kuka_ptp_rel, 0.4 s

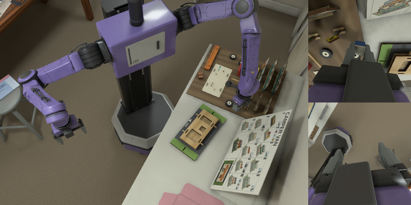R joints 135 108 67 124 -26 -152 82, 330 -459 231, 0 0 -100, 0 -100 0, 94. L joints 133 36 12 102 -40 -50 49, 491 334 57, 0 0 -100, 20 -98 0, 25. Torso joints 740. Base. Camera 900 -333 1298, -45 21 -87, 46 89 -3

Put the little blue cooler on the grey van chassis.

R: PTP_REL {A1 -0.09, A2 0.01, A3 0.13, A4 0.18, A5 0.08, A6 -0.03, A7 0.18}
L: PTP_REL {A1 -4.28, A2 -4.96, A3 11.90, A4 -0.74, A5 0.52, A6 -7.25, A7 -15.14}
L: GRIP(15.1)
